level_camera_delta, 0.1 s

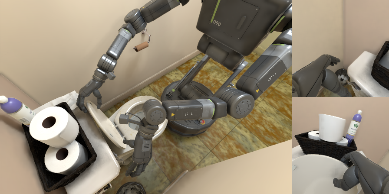R -241 617 319, 2 86 -52, -86 -24 -44, 45, tips 15 17 124, 21 77 125, 4 77 125, -12 78 122, -28 80 109. L -57 595 98, -53 85 -4, -20 -7 98, 96, tips 15 12 123, 21 -106 124, 4 -106 125, -13 -107 122, -28 -104 102. Camera 1350, 2 85 53, 100 -3 0

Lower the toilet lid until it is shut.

R521495513491498501501t499500500i500500500m500499500r500499500l500500500 L500500500
